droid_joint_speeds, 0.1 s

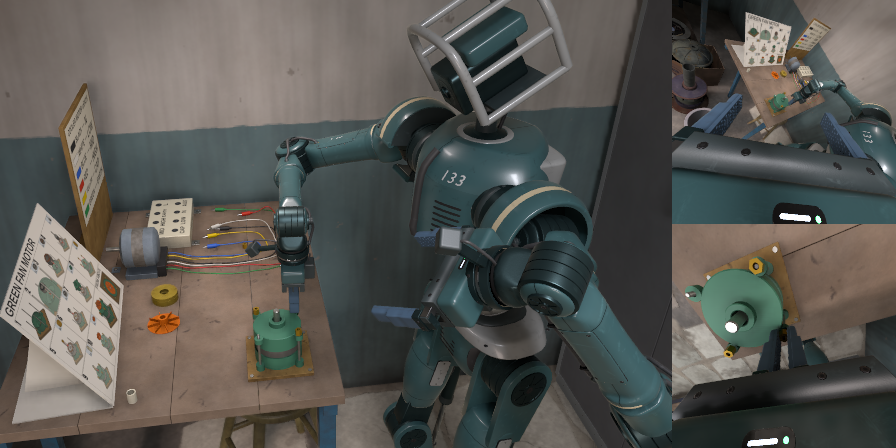R joints 63 44 -81 120 -112 91 91, 360 -144 108, 0 0 -100, -28 -96 0, 11. L joints 14 74 37 107 -47 90 -2, 346 343 505, 39 -81 -43, -72 -56 40, 110. Torso joints 498. Base. Camera 653 940 973, -29 -81 -51, -94 34 0

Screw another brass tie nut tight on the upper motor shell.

[-0.02, 0.00, 0.02, 0.00, -0.01, 0.01, 0.16, 0.94, 0.00, 0.00, 0.00, 0.00, 0.00, 0.00, 0.00, 0.00, 0.000, 0.000, 0.000, 0.00]
